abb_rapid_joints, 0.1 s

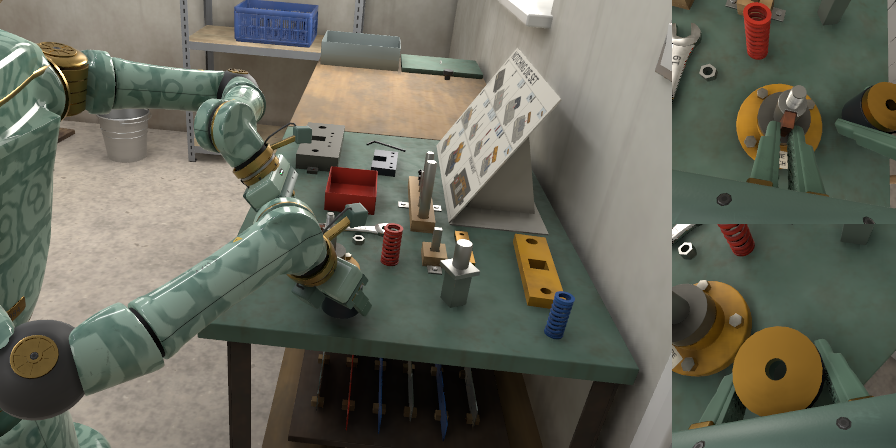R joints 83 7 -62 73 -139 77 -29, 658 84 25, 29 57 -77, 89 -46 0, 58. L joints 95 43 -78 124 82 -114 -60, 582 175 74, 63 7 -77, 12 -99 0, 9. Torso joints 170. Base. Camera 743 -623 535, -13 87 -48, 98 19 7
T_ROB_R: MoveAbsJ [82.5,6.9,-61.6,72.9,-138.5,76.7,-28.8], vmax, fine, tool0;
T_ROB_R: g_MoveTo 57.7;
T_ROB_L: MoveAbsJ [94.6,43.4,-77.9,123.9,82.4,-114.2,-60.3], vmax, fine, tool0;
T_ROB_L: g_MoveTo 8.9;
Set_torso [170.4];
Set_base [0.0,0.0,0.0];

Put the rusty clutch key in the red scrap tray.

T_ROB_R: MoveAbsJ [82.6,7.1,-61.6,73.4,-138.6,77.0,-28.6], vmax, fine, tool0;
T_ROB_R: g_MoveTo 47.6;
T_ROB_L: MoveAbsJ [94.7,43.5,-78.0,124.4,82.6,-114.5,-59.9], vmax, fine, tool0;
T_ROB_L: g_MoveTo 0.0;
Set_base [-0.1,0.0,0.0];
